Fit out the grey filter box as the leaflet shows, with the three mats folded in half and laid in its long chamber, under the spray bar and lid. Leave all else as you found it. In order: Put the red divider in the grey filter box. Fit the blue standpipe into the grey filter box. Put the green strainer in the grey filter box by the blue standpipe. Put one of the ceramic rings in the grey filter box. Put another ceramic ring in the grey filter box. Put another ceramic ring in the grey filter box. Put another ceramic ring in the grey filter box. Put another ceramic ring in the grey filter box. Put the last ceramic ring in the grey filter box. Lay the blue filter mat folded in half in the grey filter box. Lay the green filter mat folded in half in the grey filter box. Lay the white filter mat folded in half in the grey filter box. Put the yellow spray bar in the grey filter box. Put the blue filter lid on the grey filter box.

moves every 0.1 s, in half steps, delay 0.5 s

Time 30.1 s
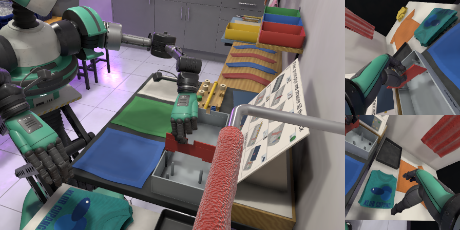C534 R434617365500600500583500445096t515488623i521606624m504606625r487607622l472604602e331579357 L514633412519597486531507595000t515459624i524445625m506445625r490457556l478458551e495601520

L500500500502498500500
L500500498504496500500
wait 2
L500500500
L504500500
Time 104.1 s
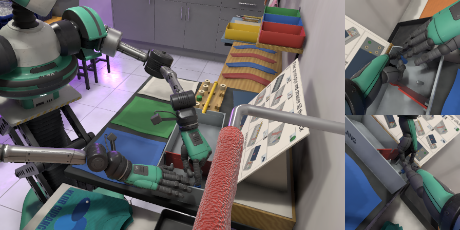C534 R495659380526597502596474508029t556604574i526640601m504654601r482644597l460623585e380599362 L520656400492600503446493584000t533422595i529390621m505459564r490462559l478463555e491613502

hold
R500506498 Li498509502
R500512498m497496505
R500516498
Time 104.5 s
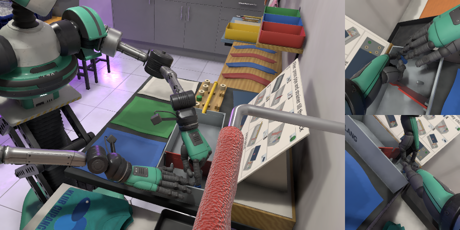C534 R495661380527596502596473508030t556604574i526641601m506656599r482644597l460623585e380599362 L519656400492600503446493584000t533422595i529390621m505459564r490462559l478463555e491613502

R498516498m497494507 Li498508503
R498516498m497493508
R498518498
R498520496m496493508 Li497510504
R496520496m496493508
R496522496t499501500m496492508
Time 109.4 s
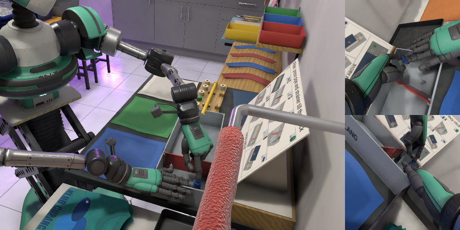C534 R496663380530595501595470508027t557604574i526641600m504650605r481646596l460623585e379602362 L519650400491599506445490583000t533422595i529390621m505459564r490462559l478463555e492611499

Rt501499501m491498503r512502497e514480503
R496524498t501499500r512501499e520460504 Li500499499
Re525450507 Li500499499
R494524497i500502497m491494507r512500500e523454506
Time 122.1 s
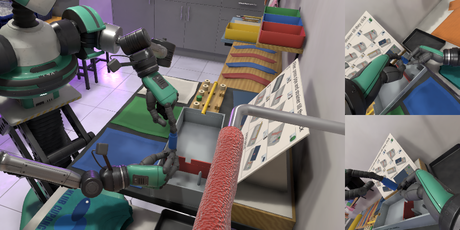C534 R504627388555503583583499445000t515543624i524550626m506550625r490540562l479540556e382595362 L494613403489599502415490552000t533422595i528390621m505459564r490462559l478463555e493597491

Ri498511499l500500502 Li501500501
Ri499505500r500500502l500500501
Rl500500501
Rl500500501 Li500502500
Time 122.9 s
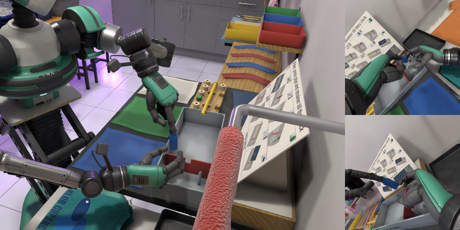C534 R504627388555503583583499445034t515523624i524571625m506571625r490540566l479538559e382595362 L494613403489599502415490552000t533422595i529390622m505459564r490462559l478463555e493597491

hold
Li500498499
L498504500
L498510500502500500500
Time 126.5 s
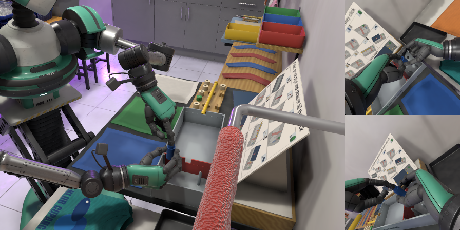C534 R504627388555503583583499445020t515523624i524558626m506559625r490540566l479539559e382595362 L494622403489599508415487552000t533422595i528391622m505459564r490462559l478463555e492601490

Rt506547477i495476488m499479487r500500497l501501497 Li500498500
Rt506545477r500500497
Rt507546477i498474488m500478487r500500497l501500498
Rr500500497l500500498 Li500498499
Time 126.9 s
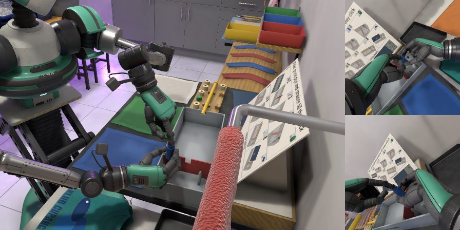C534 R504627388555503583583499445018t515524624i524557626m506556625r490540566l479539559e382595362 L493622403489599508415487552000t533422595i529392622m505459564r490462559l478463555e492601490

Rm499477486r500500497l500500498
Li501497499
Rr500501497l500501498 Li501498499
Li501498499
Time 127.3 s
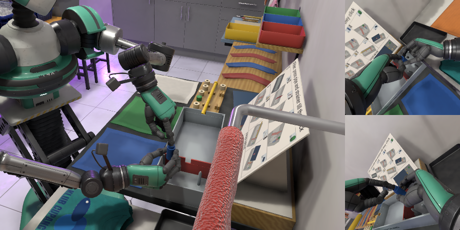C534 R504627388555503583583499445015t514527624i523557625m505556625r490540562l479540556e382595362 L494622403489599508415487552000t533422595i529391622m505459564r490462559l478463555e492601490

Li501497498
Rt506546476r499501499l500501499
hold
hold
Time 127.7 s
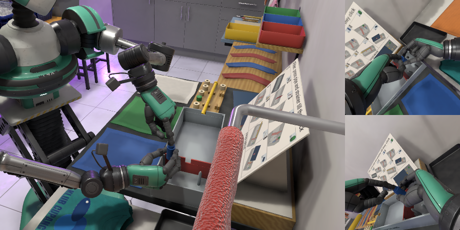C534 R504627388555503583583499445015t514526624i523556626m506556625r490540559l479540553e382595362 L493622403489599508415487552000t533422595i529391622m505459564r490462559l478463555e492601490

Rr500501499l500501499 L500496500
L500492500
L500490500
L500490500i501498500
L500488500
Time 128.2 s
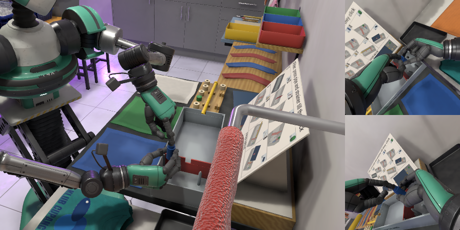C534 R504627388555503583583499445015t515527624i523556626m505556625r490542557l478541552e382595362 L493622403489599508415487552000t533422595i529390621m505459564r490462559l478463555e492601490

L500488498
L500486498i501497499
L498486500i501496498
hold
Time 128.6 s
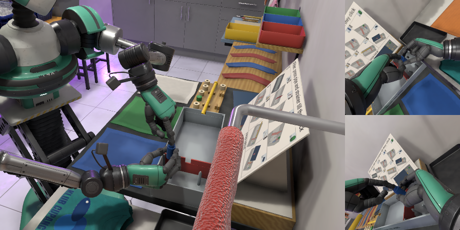C534 R504626388555503583583499445015t515527624i523556626m506556625r490542556l478542551e382595362 L493622403489599509415486552000t533422595i529390621m505459564r490462559l478463555e492600490

hold
hold
L498492500496500496500
L496492502
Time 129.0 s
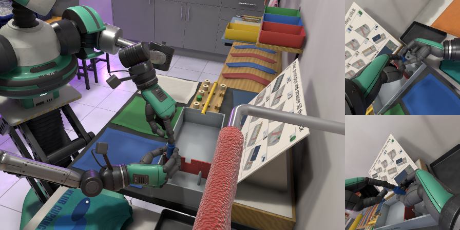C534 R504626388555502584584498445015t515527624i523556626m506556625r490542556l478542551e382595362 L494621403488599509416485551000t533422595i529391622m505459564r490462559l478463555e492600489

L494492503
L494490503i501498499
L494488501
L496486502
L498484500i501501500
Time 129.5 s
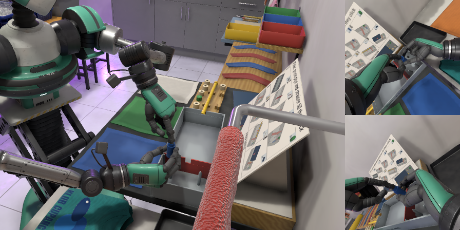C534 R504625388555502584584498445015t515526624i523556626m506556625r490542556l478542551e382595362 L493620403488599510415485551000t533422595i529390621m505459564r490462559l478463555e492600489

L498482500
L498482500i501502500
L496480500
L496480500i501502501
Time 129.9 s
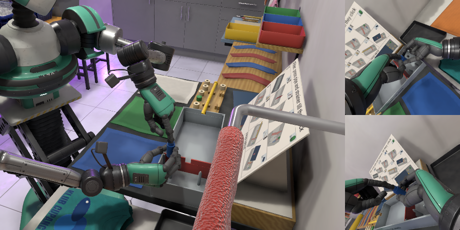C534 R504625388555502584584498445015t515526624i523556626m506556625r490542556l478542551e382595362 L492620404488599510415485551000t533422595i529388620m505459564r490462559l478463555e492600489

L498478500
hold
Li501503501
hold
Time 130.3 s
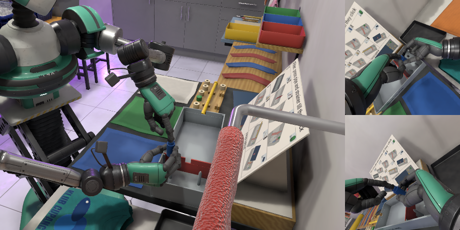C534 R504625388555502584584498445015t515526624i523555626m506556625r490542556l478542551e381595362 L492619404487599510415484551000t533422595i529388620m505459564r490462559l478463555e492599489

hold
L496490498
L496496498i502503501
L496500500
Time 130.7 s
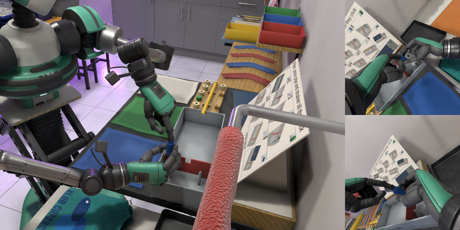C534 R504624388555502584584497445015t516526624i523555626m506555625r490542556l478542551e381595362 L492619404487599511415483550000t533422595i529389621m505459564r490462559l478463555e492599489

L498502500
L498506500i501504501
L496506500
L498500500500502502500
L498494500503502508500i501503502
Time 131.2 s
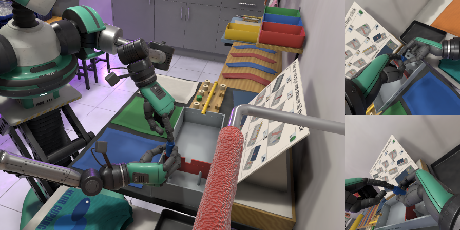C534 R504625388555502584584498445015t516525624i523555626m506555625r490542556l478542551e381595362 L492619404487599511415484550000t533422595i529389621m505459564r490462559l478463555e492599489

L498490500507502511500i501504502e501482492
L498490500507502511500e503476494
L498490500507500513500i501504501e501478492
Rt507547476m499479487r500501500 L498490500507500513500e501478494
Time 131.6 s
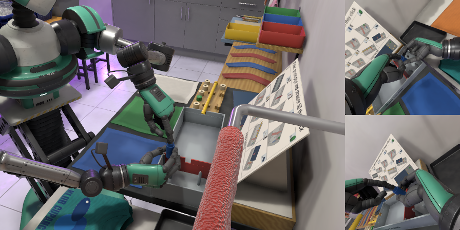C534 R504626388555503584584498445015t515526624i523555626m506555625r490542556l478542551e381595362 L492621403488599509415485551000t533422595i529390621m505459564r490462559l478463555e492600490

L498490500507502513500i501505502e499480490
L498490500507502513500i501507502e499482492
L496494502e500488496
Li501508503
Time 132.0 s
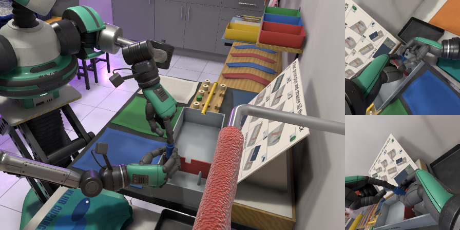C534 R504626388555503584584498445015t515525624i523555626m506555625r490542556l478542551e381595362 L492619403479597515417474550000t533422595i529388621m505459564r490462559l478463555e492597487

Li501509503
Li501510504
Li501511504
Li501512504
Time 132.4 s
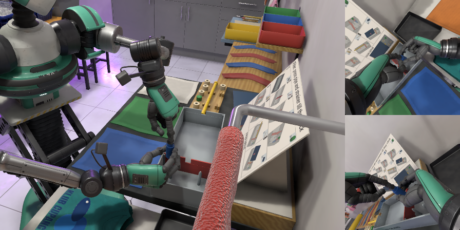C534 R504626388555502584584498445015t516525624i523555626m506555625r490543556l478542551e381595362 L492618403471594520419465548000t533422595i529387620m505459564r490462559l478463555e492593486

L496498500500502502500
L498496500504502504500i501512504
L498492500505502509500i501513504e499486494
L498492500507502513500e499480494
L498490500507502513500i500514504e497478492
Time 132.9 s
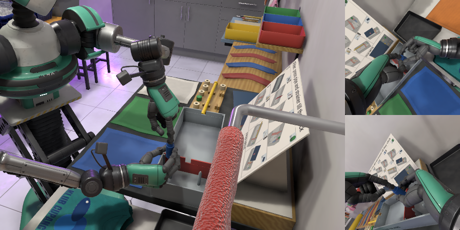C534 R504626388555503584584498445015t515525624i523555625m506555625r490543556l478542551e381595362 L492618403471594519419465548000t533422595i529387620m505459564r490462559l478463555e492593486

L498492500507502513500e497480490
L496490500507502513500i500515504e497480492
L496492500509502515500i500516505e495484487
L496490500507502513500i500517505e495482489
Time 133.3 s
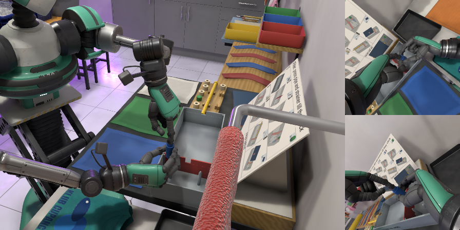C534 R504626388555503584584498445015t516525624i523555625m506555625r490543556l478542551e381595362 L492617403468592521420462547000t533422595i529387620m505459564r490462559l478463555e492592485

L496494502505502509500i500518505
hold
Li499520506
Li499521506
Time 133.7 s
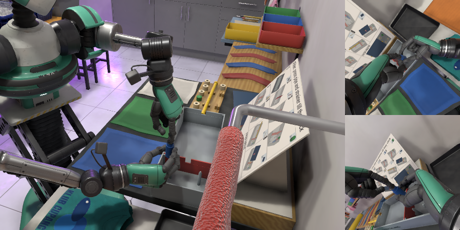C534 R504626388555502584584498445015t516525624i523554625m506554624r490543556l478542551e381595362 L493615403459587526425451544000t533422595i529386620m505459564r490462559l478463555e491587482

Li499522506
Li499523506
Ri496478488m499482488 Li499523506
L494496501i499524506
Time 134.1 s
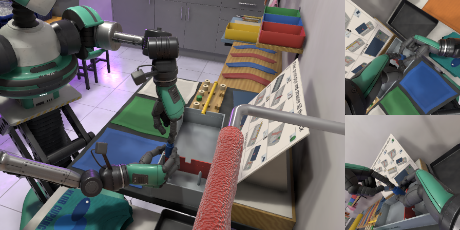C534 R504626388555502584584498445015t517524624i523554625m506553624r490543556l478542551e381595362 L493614403455585529427447542000t533422595i529386620m505459564r490462559l478463555e490585481

L494494501i499525506e500490502
L494492501e501484508
L494490503i499526506e501484506
Ri496480489m499483490 L494492503
L494490501i498525505
Rt509550475i496482491m499481489 L494496503i498519503
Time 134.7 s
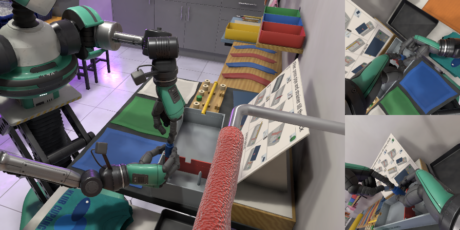C534 R504626388555502584584498446015t517524625i523553625m506553624r490543556l478542551e381595362 L493614403455585529427447542000t533422595i529387620m505459564r490462559l478463555e490584481

L500496504i500494499e502488504
Rt509549475i496479490m498480488 L502494502i501485498e500482504
Li501485497e500484504
L498496500i500488497
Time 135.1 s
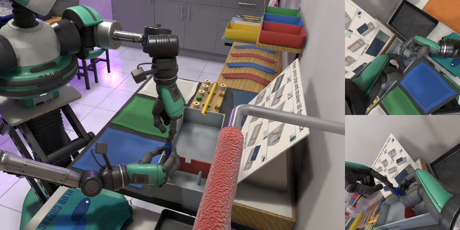C534 R504627388555503584584498445015t513523624i523552624m506554624r490543556l478542551e381595362 L493612403455585529427447543000t533422595i529395623m505459564r490462559l478463555e490582481

Ri495476487m498479487 Li500492497
hold
hold
hold
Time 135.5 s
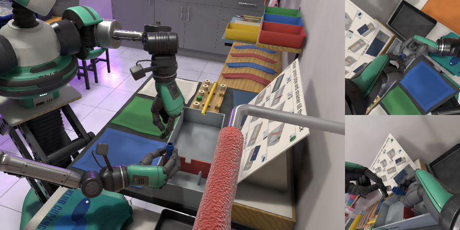C534 R504627388555503583583499445015t515525624i524554625m506555625r490543556l478542551e382595362 L492611403455584529427446543000t533422595i528403625m505459564r490462559l478463555e490580482

L502496500496498496500
L504494498491496489500
L508490497488492483500
L513488495484490478500
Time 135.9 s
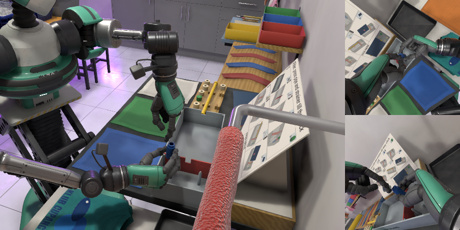C534 R504627388555503583583499445015t517526624i524555626m506555625r490543556l478542551e382595362 L492611403455584529428446543000t533422595i528391621m505459564r490462559l478463555e490579482

Rt505547475m499480487 L513492489484490474500
L516498485485490472500
L516504481487490473500
L518508482487490473500
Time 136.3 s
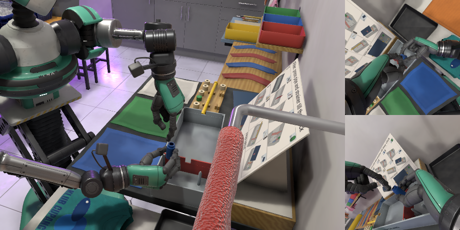C534 R504627388555503583583499445015t517526624i524555626m506555625r490543556l478542551e382595362 L493610403459587525424452544000t533422595i529391621m505459564r490462559l478463555e491579483

L518510482489490471500
L518508480489490471500
L518508480489490471500
L516510479487490473500e498496496
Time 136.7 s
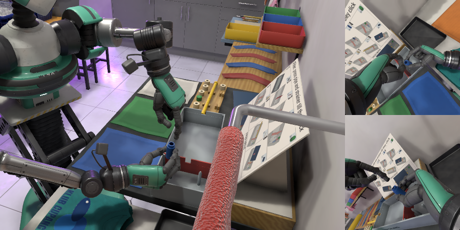C534 R504627388555503583583499445015t517526624i524555626m506555625r490543556l478542551e382595362 L497609400474596513414471542000t533422595i529391621m505459564r490462559l478463555e492578486

L514508483488492477500
L509506489492494483500
L505502494
hold
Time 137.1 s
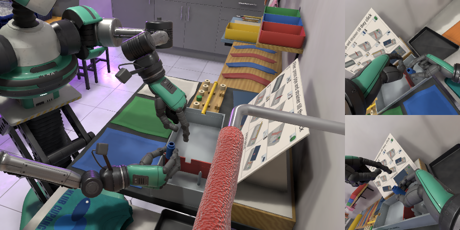C534 R504627388555503583583499445015t517526624i524555626m506555625r490543556l478542551e382595362 L501611395493600504408492537000t533422595i529391621m505459564r490462559l478463555e492578486

hold
hold
Lt500501502m500501500
Lt499516516i499501501m500502512
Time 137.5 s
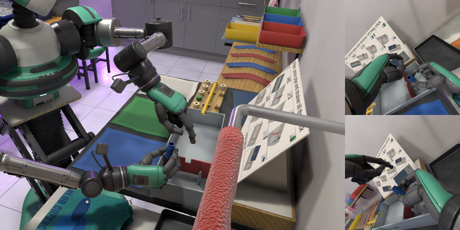C534 R504627388555503583583499445015t517526624i524555626m506555625r490543556l478542551e382596362 L505613392508600497406508532000t533422595i529391621m505459564r490462559l478463555e492578486

Lt494543529i497502502m500490540r500500502
Lt488570527i496503503m500458556r500499505l500500501
Rt504547476 Lt486570512i496503502m501436544l501499504
Lt488548500m501452519
Lt493524496m501471502r500499502
Ll500499501
Ll500499501
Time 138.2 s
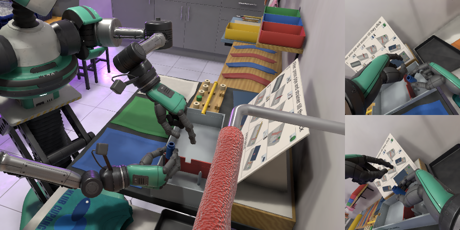C534 R504627388555503583583499445015t517526624i524555626m506555625r490543556l478542551e382595362 L505613392508600497406509532000t532439612i527391622m505462582r490462559l478463555e492578485

Lr500499501
Lr500499501
hold
hold
